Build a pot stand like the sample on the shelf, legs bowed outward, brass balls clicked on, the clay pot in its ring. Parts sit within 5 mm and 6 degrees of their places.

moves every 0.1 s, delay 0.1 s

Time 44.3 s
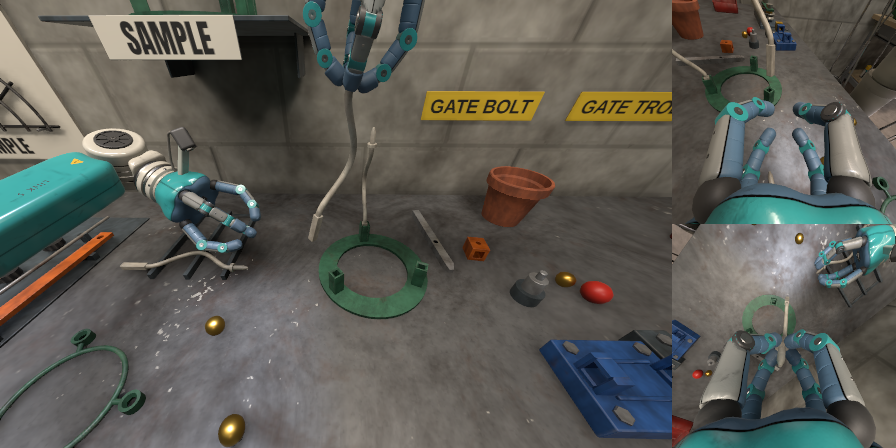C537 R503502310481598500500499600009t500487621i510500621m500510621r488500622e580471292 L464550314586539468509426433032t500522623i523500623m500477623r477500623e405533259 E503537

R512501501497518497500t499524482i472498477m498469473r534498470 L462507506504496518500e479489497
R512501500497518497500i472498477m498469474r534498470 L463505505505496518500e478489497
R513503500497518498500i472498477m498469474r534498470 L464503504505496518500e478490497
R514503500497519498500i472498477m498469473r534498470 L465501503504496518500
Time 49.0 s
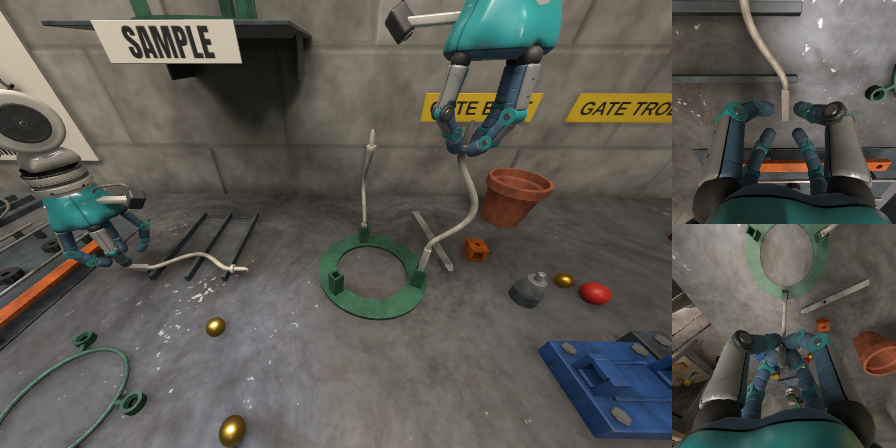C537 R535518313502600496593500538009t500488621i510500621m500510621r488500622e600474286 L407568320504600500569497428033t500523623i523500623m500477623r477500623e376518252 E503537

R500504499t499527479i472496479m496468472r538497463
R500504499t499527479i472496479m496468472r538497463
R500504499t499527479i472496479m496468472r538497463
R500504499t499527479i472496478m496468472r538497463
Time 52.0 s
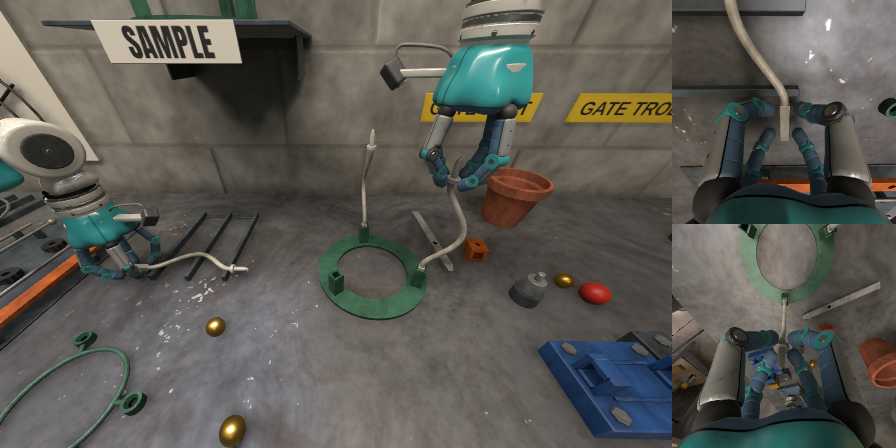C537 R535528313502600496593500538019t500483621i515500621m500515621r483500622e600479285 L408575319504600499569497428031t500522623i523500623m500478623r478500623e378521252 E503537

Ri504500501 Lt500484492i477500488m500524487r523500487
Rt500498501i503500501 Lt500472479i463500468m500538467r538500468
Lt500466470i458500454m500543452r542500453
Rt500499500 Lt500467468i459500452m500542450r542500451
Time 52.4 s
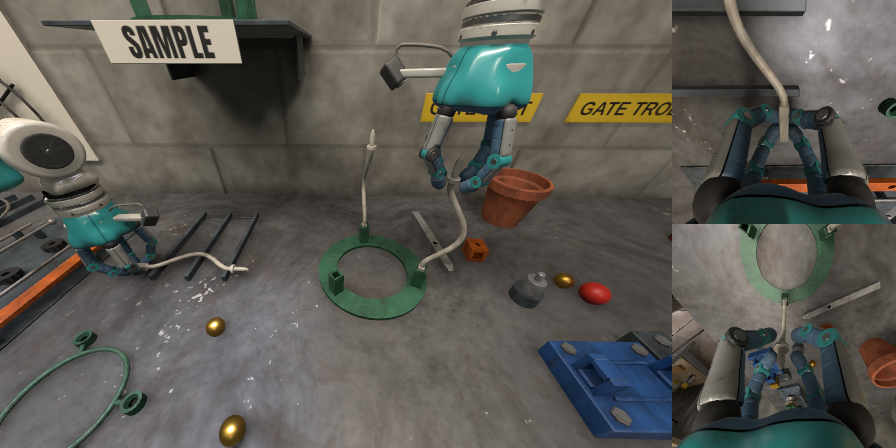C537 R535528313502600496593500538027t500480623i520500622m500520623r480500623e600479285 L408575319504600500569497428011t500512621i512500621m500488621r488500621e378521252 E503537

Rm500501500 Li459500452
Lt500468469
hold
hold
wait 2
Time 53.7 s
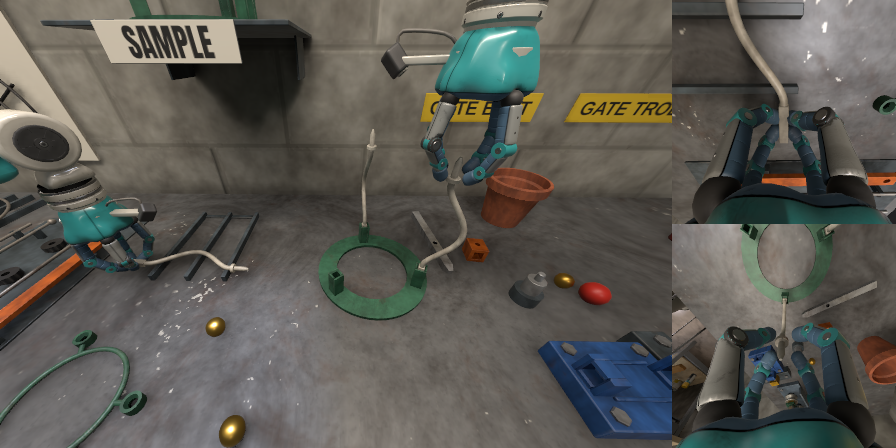C537 R535524313502600496593500538029t500479623i521500623m500521623r479500623e600478285 L409572319504600500569497428009t500511620i512500620m500489621r489500620e378520252 E503537

R489469494499500507500 L525477491505495492500e501508490
R480470491498500511500 L536479487507493488500e503513485
R469474490498500510500 L540481486508492486500e505515482
R460476490498500508500 L538483487508492485500e508516481
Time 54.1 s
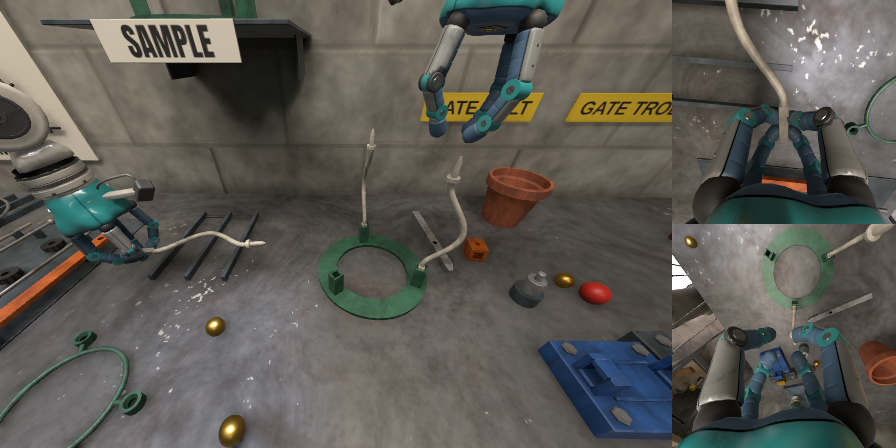C537 R528511310490599494592511538029t500479623i521500623m500521623r479500623e600473286 L421563315517598509574494434009t500511620i511500620m500489621r489500620e377522248 E503537

R455477491498500505500 L535486488507493484500
R453478492498500504500 L532488489507493484500
R454477493 L529490491507493484500
R456476494499500502500 L526492492507494484500
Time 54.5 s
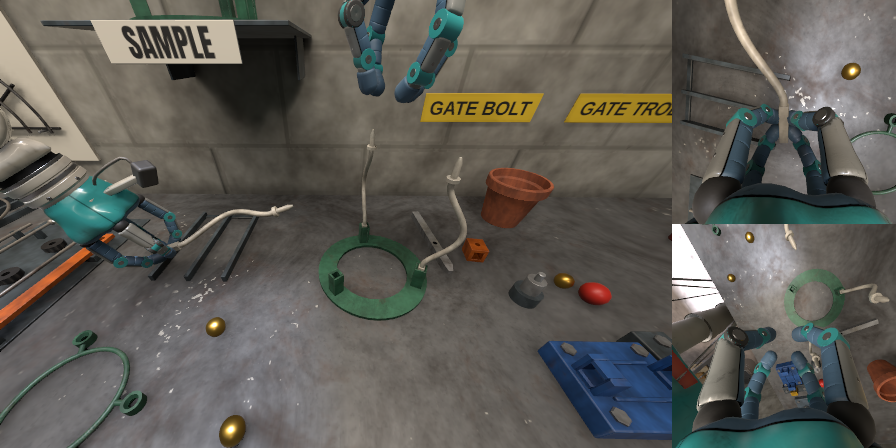C537 R508502307483598491591519537029t500479623i521500623m500521623r479500623e587470291 L437557311537590523579483441009t500511620i511500620m500489621r489500620e381529240 E503537

R460475495 L525493492507494484500e514517474
R464476496 L524493492507494484500e517518472
R474480497 L524493492507494483500
R483486498 L524494491507494483500
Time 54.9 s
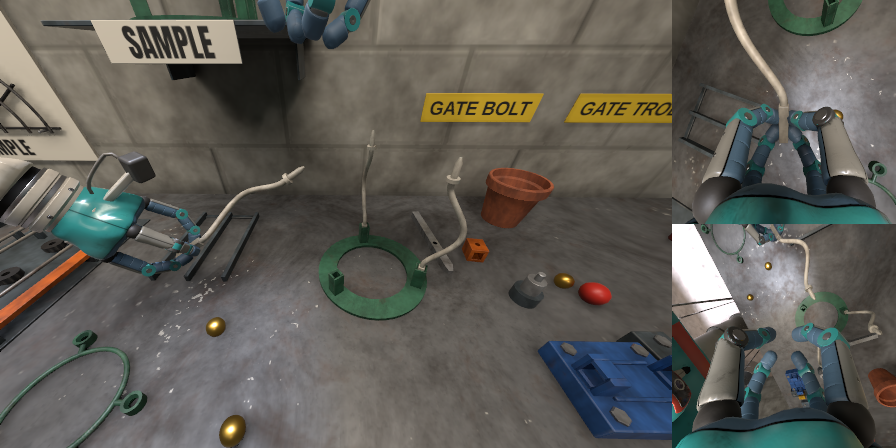C537 R493493305482598490591520537029t500479623i521500623m500521623r479500623e570463293 L447555308552578534578471445009t500511620i511500620m500489621r489500620e387537229 E503537

R492492499 L524494491506494484500
L524494491506494484500
L524494490506494483500
L524494490506494483500
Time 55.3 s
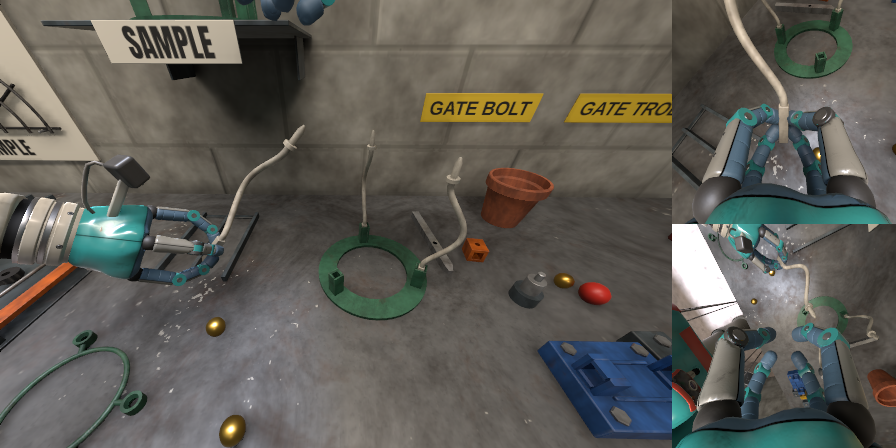C537 R489490305482598490591520537029t500479623i521500623m500521623r479500623e565460293 L459552305567557547574455449009t500511620i511500620m500489621r489500620e395542217 E503537

L524494490506494483500
L524495489506495483500e526505471
L524495489505495483500
L523495490505495484500
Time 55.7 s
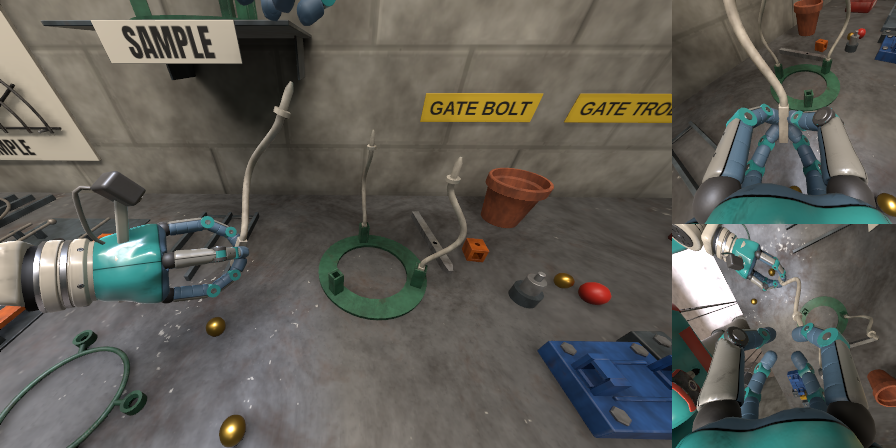C537 R489490305482598490591521537029t500479623i521500623m500521623r479500623e565460293 L469549301575534557564441451009t500511620i511500620m500489621r489500620e406545204 E503537

L519495492505495487500
L513497494503497491500
L506498497501499495500
L502498499
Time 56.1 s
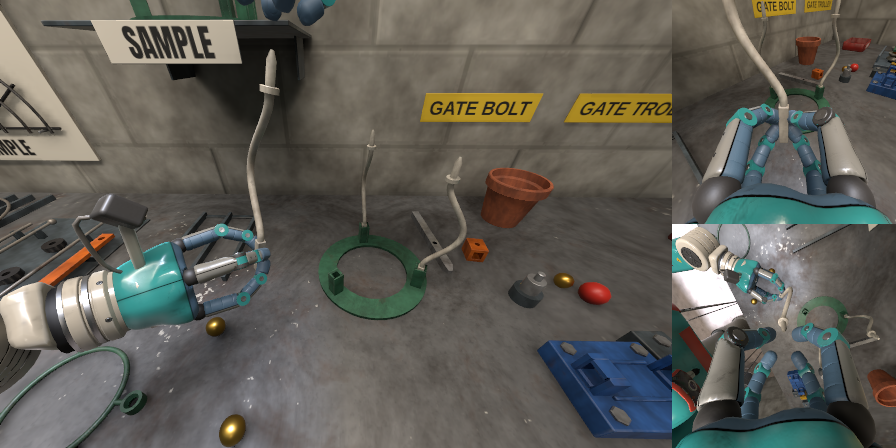C537 R489490305482598490591521537029t500479623i521500623m500521623r479500623e565460293 L477548298576518563556434451009t500511620i511500620m500489621r489500620e413545196 E503537

L500498499500500500500
hold
R500500499 L500499499
R497505499499500501500
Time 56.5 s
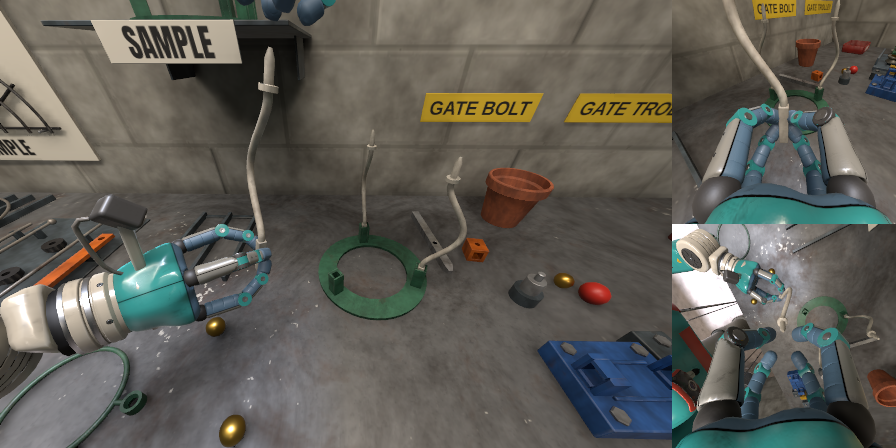C537 R489490305482598490591521537029t500479623i521500623m500521623r479500623e565460293 L477547298576517563556433451009t500511620i511500620m500489621r489500620e413545195 E503537

R495511499498500502500
R495516499498500501500
R495517498
R495517497
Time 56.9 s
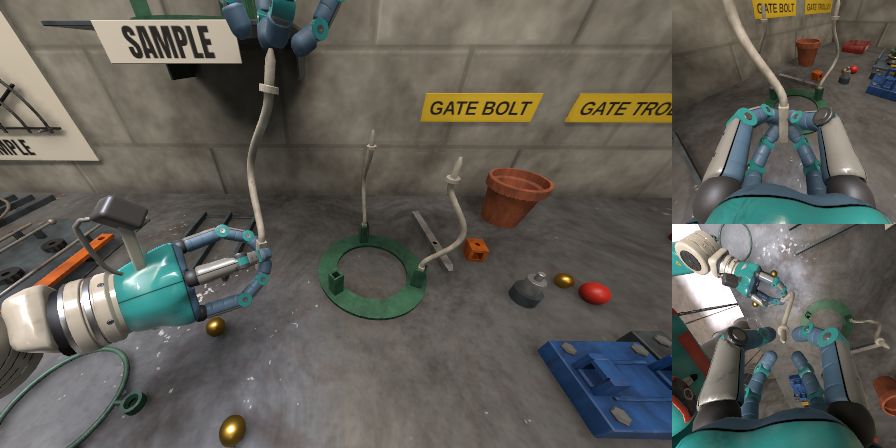C537 R487495304480597488590523537029t500479623i521500623m500521623r479500623e565464293 L477548298576517563556433451009t500511620i511500620m500489621r489500620e413545195 E503537

R496517496
R497513497500500501500
R498508498
R499504499
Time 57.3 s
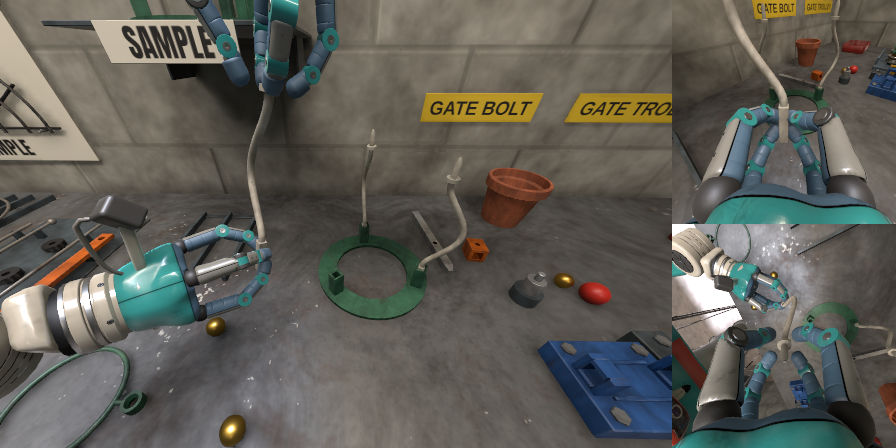C537 R485502304480597488590523537029t500479623i521500623m500521623r479500623e564468293 L477548298576517563556433451009t500511620i511500620m500489621r489500620e413545195 E503537

hold
hold
Rt500503500i497500500m500496500r504500500
Rt500509500i496500500m500490500r505500500
Rt500504500i496500500m500495500r505500500
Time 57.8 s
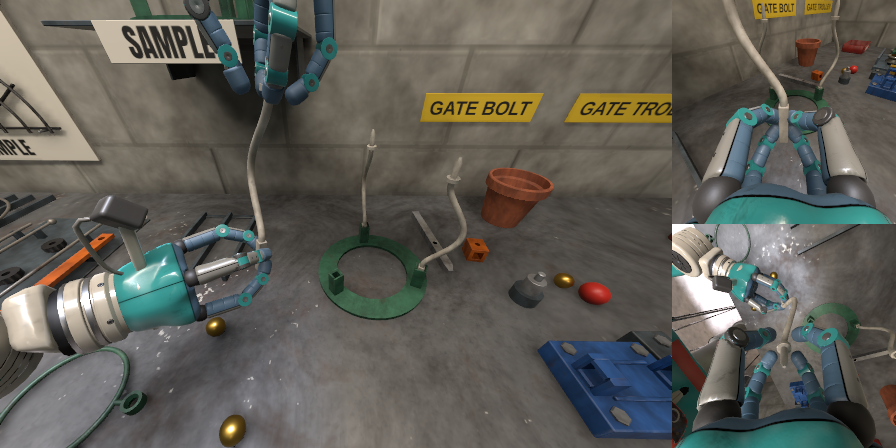C537 R485503304480597488590523537026t500480623i520500623m500520623r481500623e564469293 L477548298576517563556433451009t500511620i511500620m500489621r489500620e413545195 E503537

Rt500504500i496500500m500495500r505500500
Rt500503500i496500500m500496500r505500500
Ri496500500
Rt500503499i496500498m500495498r505500498
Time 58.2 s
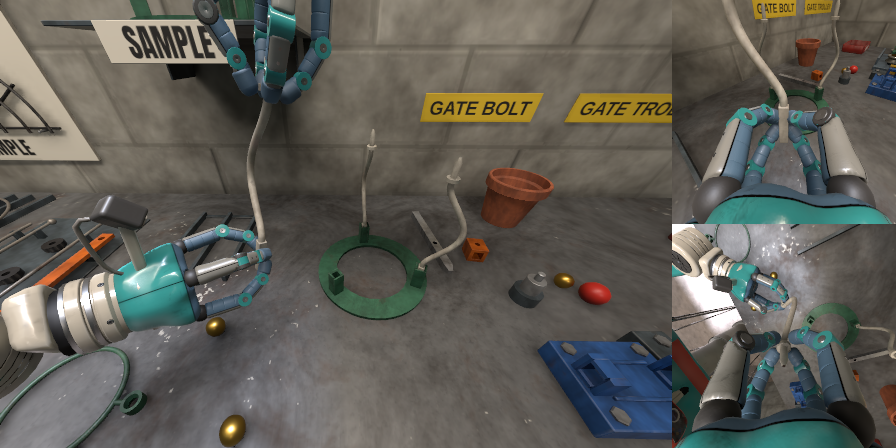C537 R485503304480597488590523537014t500486623i515500623m500514624r486500624e564469293 L477548298576517563556433451009t500511620i511500620m500489621r489500620e413545195 E503537

Rt500511493i483500490m500482489r518500489
Rt500519487i474500481m500472479r528500479
Rt500516489i478500485m500475482r524500483
R500498499m500476483 Lt500469470m500542449r541500452
Rt500518488i476500483m500473480r526500481
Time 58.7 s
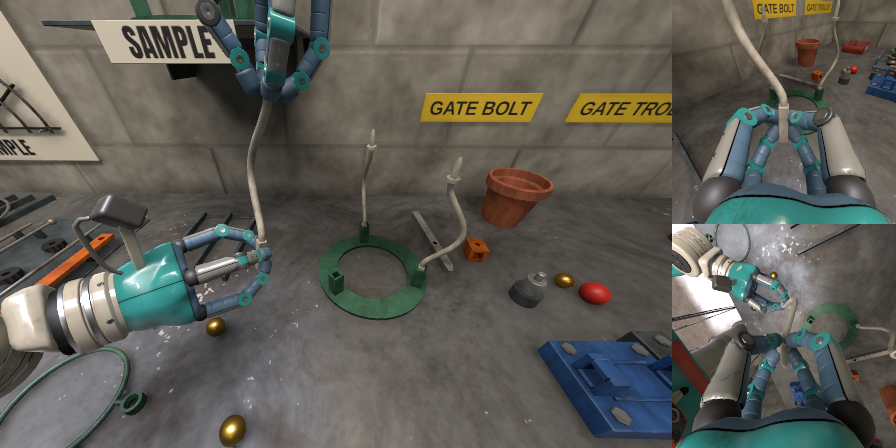C537 R485503303480597488590523537010t500488622i512500621m500512622r489500622e564469293 L477547298576517563556433451009t500511620i511500620m500489621r489500620e413545195 E503537

Rt500519487i474500481m500471478r528500479
Rt500520487i473500480m500470477r529500478
Rt500520486r529500477
Rt500521485i471500478m500469474r531500475
R500497500t500524482i468500474m500466470r534500471
Rt500526479i466500469m500463465r536500466
Rt500527478i464500467m500462463r537500464
hold
Rt500527478m500462462r538500463
Lt500472476i461500460m500539458r538500461
Lt500476482i465500469m500536467r534500470
Lt500487492i479500487m500521486r520500487
L499499499t500499500i499500500m500501500r501500500
L494498495t500501500i501500500m500499500r499500500
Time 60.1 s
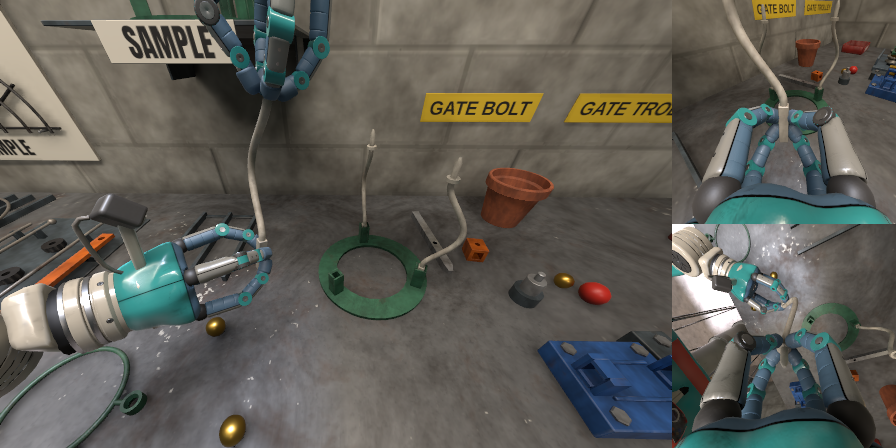C537 R485503304480597488590523537009t500489621i511500621m500511622r489500622e564469293 L477547298576517563556433451010t500511620i512500621m500488621r489500621e413545195 E503537

R501498499500499500500t500523483i469500475m500466471r533500472 L487497488t500502499i501500499m500499499r499500499
R502498499501496500500t500520487i474500481m500470477r529500478 L486495488t500502499i502500499m500498499r498500499
R504498500503492499500i473500480m500470476 L492493494t500505500i504500499m500494500r494500500
R506499501504487499500m500469475r529500477 L498494500t500508502i507500501m500492501r492500502
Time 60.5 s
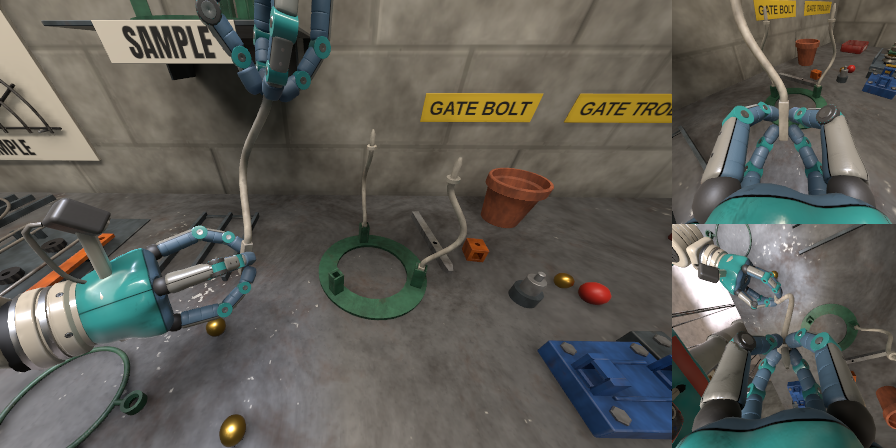C537 R485503303480597488589523539009t500489621i512500621m500512622r489500622e564469293 L473546295576517563556433451017t500515621i516500622m500485622r486500621e410543192 E503537

R508500501505484498500 L500496501t500508502m500492501r492500502
R507501500506483498500t500520486i473500481m500470477r529500478 L501498501t500505501m500496501
R507500500506482499500
R507501500505482499500i474500481m500472478r528500479e506497500 Li501500501
